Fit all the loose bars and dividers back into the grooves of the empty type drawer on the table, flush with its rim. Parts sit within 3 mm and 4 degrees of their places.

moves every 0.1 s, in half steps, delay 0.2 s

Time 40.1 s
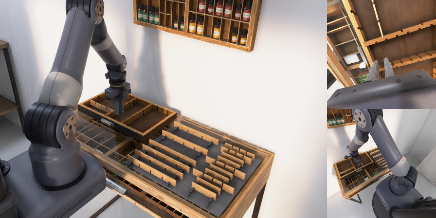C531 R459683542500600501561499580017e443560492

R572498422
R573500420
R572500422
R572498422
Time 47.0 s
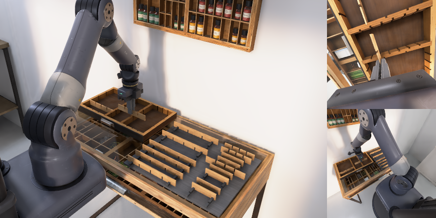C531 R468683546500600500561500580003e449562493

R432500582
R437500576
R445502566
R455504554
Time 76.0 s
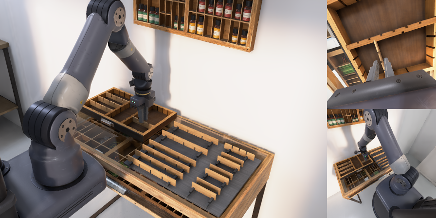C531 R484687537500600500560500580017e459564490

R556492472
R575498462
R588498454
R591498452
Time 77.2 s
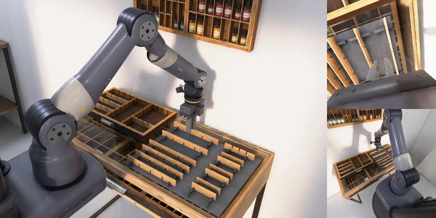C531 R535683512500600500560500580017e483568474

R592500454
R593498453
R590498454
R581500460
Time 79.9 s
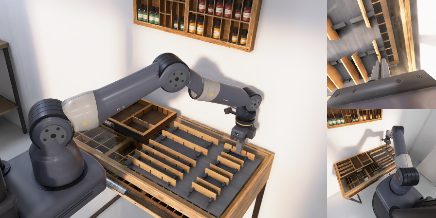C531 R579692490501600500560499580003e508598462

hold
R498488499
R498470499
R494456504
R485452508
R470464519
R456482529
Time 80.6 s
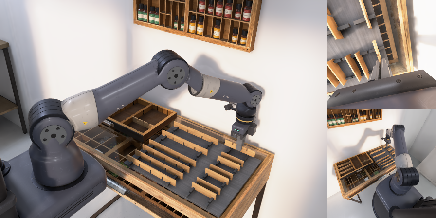C531 R579687491501600501560499580003e506594461

R439496541
R426498550
R419498555
R416498556
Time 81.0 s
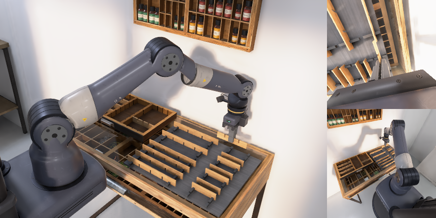C531 R569682497501600500560499580003e501585465

R418498557
R415496558
R416498556
R416498556
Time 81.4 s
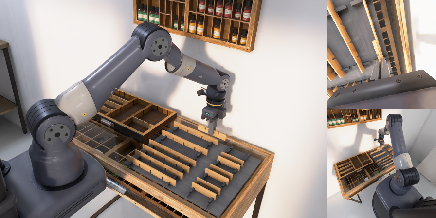C531 R551682510501600500560499580003e492577472

R418498557
R418498557
R415498558
R416498556
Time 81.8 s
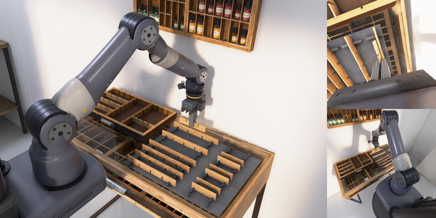C531 R533682523501600500560499580003e483572479

R416498556
R418498557
R422500553
R433504545
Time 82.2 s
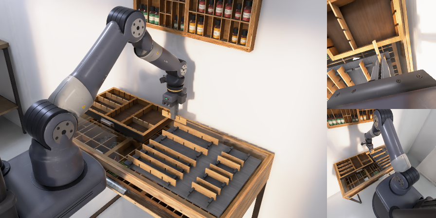C531 R514682536501600500560499580003e473570486

R445506538
R456508529
R470506521
R480504513
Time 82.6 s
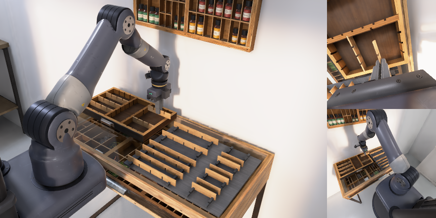C531 R499683547501600500560499580003e465570492

R488502505
hold
hold
hold
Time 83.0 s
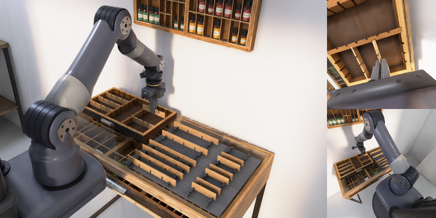C531 R494685551501600500560499580003e463571495

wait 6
R500502500
R500506500
R499510497
R499512497
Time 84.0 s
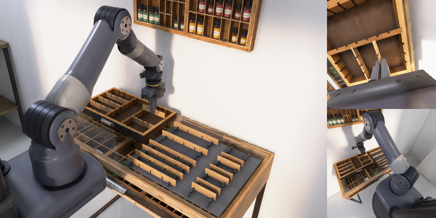C531 R494685551501600500560499580003e463572495

R499508497
hold
hold
R499508497
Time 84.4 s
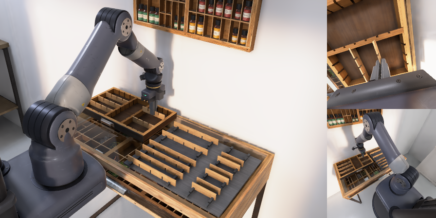C531 R494687551501600500560499580003e463573496

R499516497
R499520497
R499522497
R499522497
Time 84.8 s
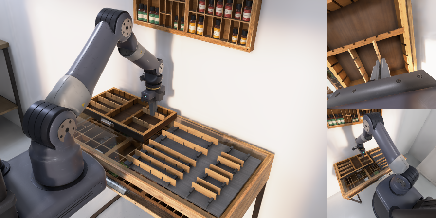C531 R494689551501600501560499580003e463574496

R499520497
hold
hold
R499508497499500502514
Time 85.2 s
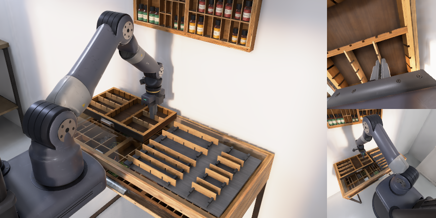C531 R494693551501600501560499580004e464576497

hold
R501504498
hold
R499494497
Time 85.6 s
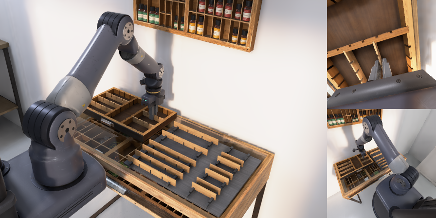C531 R494694551500600500560500580014e464577498

hold
R499484497
R500462500
R501452494
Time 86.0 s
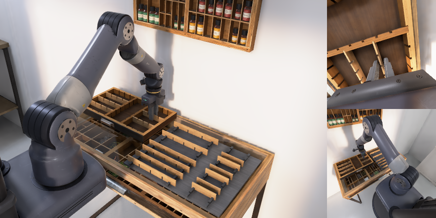C531 R494693551500600500560500580017e464577497

R500460482
R502474465
R503488445
R503496428
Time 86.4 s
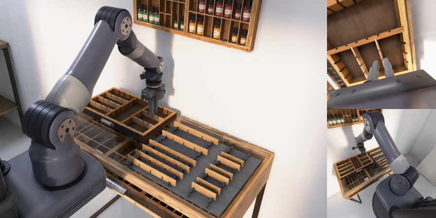C531 R494685549500600500560500580017e463571494

R504498408
R504498399
R503498396
R503498396
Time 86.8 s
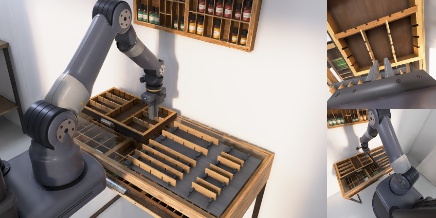C531 R495684534500600500560500580017e464563486

R504498399
R504498399
R504498399
R504498394
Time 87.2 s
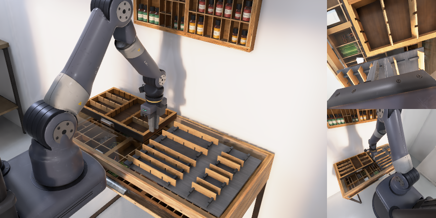C531 R496684512500600501560500580017e466555475

R505498397
R504498399
R504498399
R504500403
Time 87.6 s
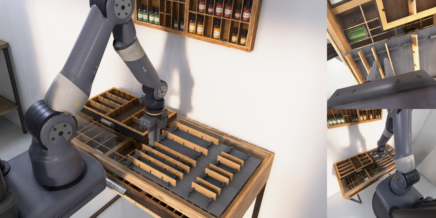C531 R497684489500600501561499580017e468550464

R502502416
R501504431
R503504445
R503504463
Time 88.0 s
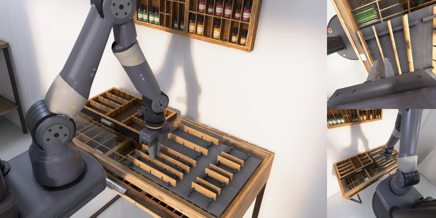C531 R497684469500600501561499580017e470547453

R499504475
R500502487
R501500494
hold
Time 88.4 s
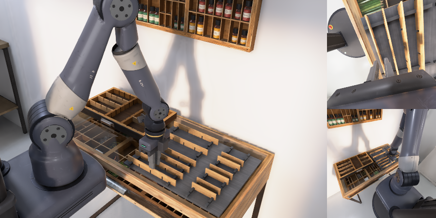C531 R498685460500600500560500580017e472547449

hold
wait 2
R500510500
R499528502
R499536502
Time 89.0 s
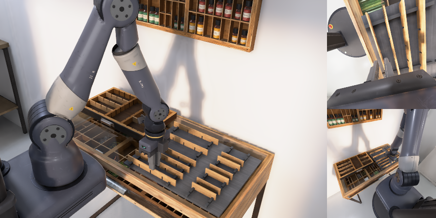C531 R498685459500600500561500580017e472547448

R500528500
R500516500501500498483
R498508499
hold
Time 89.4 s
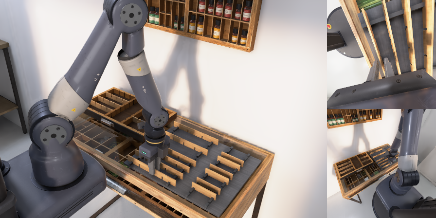C531 R498691459500600500561500580017e478551451

R500500500
hold
hold
hold
hold
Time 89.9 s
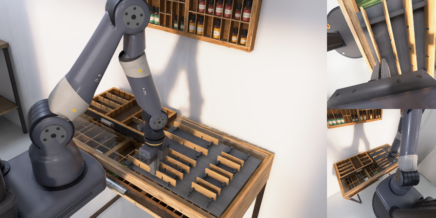C531 R498693459501600500561499580003e479552451

R501490498
R500472500
R496458504500502500500
R491456513499506502500
R484468528499510502500
